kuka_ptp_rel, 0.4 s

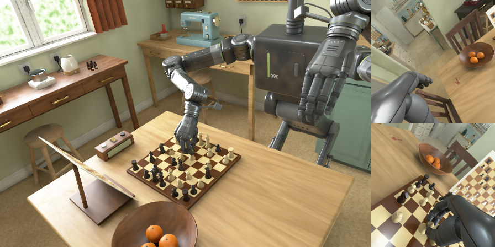R joints 75 54 -80 119 45 -69 59, 487 -183 833, 0 0 -100, 98 18 0, 10, tips 15 35 124, 24 60 126, 6 59 125, -9 40 59, -21 40 53. L joints 106 45 -52 93 71 -108 39, 520 261 1180, 0 0 -100, -100 0 0, 96, tips 15 12 123, 21 -106 124, 4 -106 125, -13 -107 122, -28 -104 102. Torso joints 230. Base. Camera 1093 433 1496, -59 -61 -53, -66 74 -12

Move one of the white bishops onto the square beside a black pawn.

R: PTP_REL {A1 -2.78, A2 4.34, A3 -0.28, A4 5.94, A5 -2.95, A6 0.22, A7 2.44}
R: GRIP(0.0)
R: SET_ring({ring_x -1.0, ring_y 0.8, ring_z -1.4})
R: SET_little({little_x -0.3, little_y 0.8, little_z -1.7})
L: PTP_REL {A1 0.01, A2 0.02, A3 0.02, A4 0.06, A5 0.02, A6 -0.03, A7 0.04}
